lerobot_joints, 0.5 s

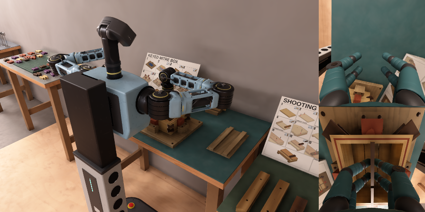R joints 87 36 -86 129 -90 93 93, 318 -69 85, -2 0 -100, -100 -1 2, 0, tips 19 -7 130, 19 9 130, -19 8 131, -19 -7 131. L joints 72 97 -60 136 100 -97 -124, 317 340 136, 0 0 -100, 96 27 0, 44, tips 19 30 131, 19 -30 131, -19 -30 131, -19 30 131. Torso joints 672. Base. Camera -572 -808 781, 65 58 -49, 65 -76 -4
{"right_j1.pos": 86.8, "right_j2.pos": 36.1, "right_j3.pos": -86.0, "right_j4.pos": 129.3, "right_j5.pos": -89.8, "right_j6.pos": 93.2, "right_j7.pos": 92.8, "right_grip.pos": 0, "right_thumb_x.pos": 18.6, "right_thumb_y.pos": -7.1, "right_thumb_z.pos": 130.0, "right_index_x.pos": 18.6, "right_index_y.pos": 8.6, "right_index_z.pos": 130.4, "right_middle_x.pos": -18.6, "right_middle_y.pos": 8.2, "right_middle_z.pos": 130.8, "right_ring_x.pos": -18.6, "right_ring_y.pos": -7.5, "right_ring_z.pos": 130.6, "left_j1.pos": 71.8, "left_j2.pos": 96.8, "left_j3.pos": -60.0, "left_j4.pos": 135.9, "left_j5.pos": 99.9, "left_j6.pos": -96.8, "left_j7.pos": -124.0, "left_grip.pos": 40, "left_thumb_x.pos": 18.5, "left_thumb_y.pos": 30.1, "left_thumb_z.pos": 130.8, "left_index_x.pos": 18.6, "left_index_y.pos": -30.3, "left_index_z.pos": 130.9, "left_middle_x.pos": -18.6, "left_middle_y.pos": -30.3, "left_middle_z.pos": 131.1, "left_ring_x.pos": -18.6, "left_ring_y.pos": 30.2, "left_ring_z.pos": 131.0, "t1.pos": 672.4, "forward.pos": 0.0, "left.pos": 0.0, "turn_left.pos": 0.0}

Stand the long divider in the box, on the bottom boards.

{"right_j1.pos": 85.3, "right_j2.pos": 36.2, "right_j3.pos": -87.7, "right_j4.pos": 129.3, "right_j5.pos": -92.3, "right_j6.pos": 92.0, "right_j7.pos": 92.6, "right_grip.pos": 0, "right_thumb_x.pos": 18.6, "right_thumb_y.pos": 8.9, "right_thumb_z.pos": 122.0, "right_index_x.pos": 18.6, "right_index_y.pos": -20.9, "right_index_z.pos": 111.3, "right_middle_x.pos": -18.6, "right_middle_y.pos": -22.2, "right_middle_z.pos": 110.7, "right_ring_x.pos": -18.6, "right_ring_y.pos": 20.4, "right_ring_z.pos": 111.7, "left_j1.pos": 71.8, "left_j2.pos": 96.8, "left_j3.pos": -60.0, "left_j4.pos": 135.9, "left_j5.pos": 99.9, "left_j6.pos": -96.8, "left_j7.pos": -124.0, "left_grip.pos": 40, "left_thumb_x.pos": 18.5, "left_thumb_y.pos": 30.0, "left_thumb_z.pos": 130.8, "left_index_x.pos": 18.6, "left_index_y.pos": -30.7, "left_index_z.pos": 130.8, "left_middle_x.pos": -18.6, "left_middle_y.pos": -29.7, "left_middle_z.pos": 131.3, "left_ring_x.pos": -18.6, "left_ring_y.pos": 30.2, "left_ring_z.pos": 131.0, "t1.pos": 672.4, "forward.pos": -0.1, "left.pos": 0.0, "turn_left.pos": 0.0}
